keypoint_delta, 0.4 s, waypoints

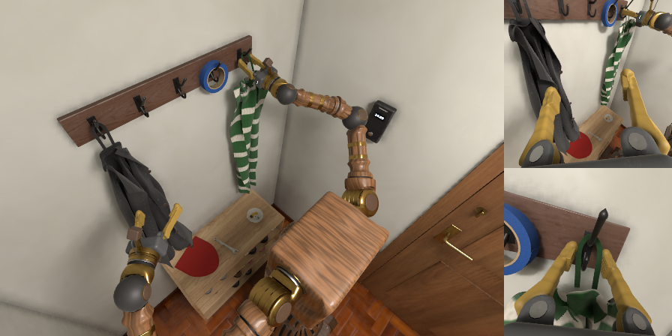R -14 513 914, -68 -18 71, 72 -1 69, 36. L -247 628 337, 1 13 99, 96 -29 3, 100. Camera 2155, 1 79 62, 100 -1 0

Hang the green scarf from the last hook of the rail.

R498500502526500525474500475 L497501502501500499502500499
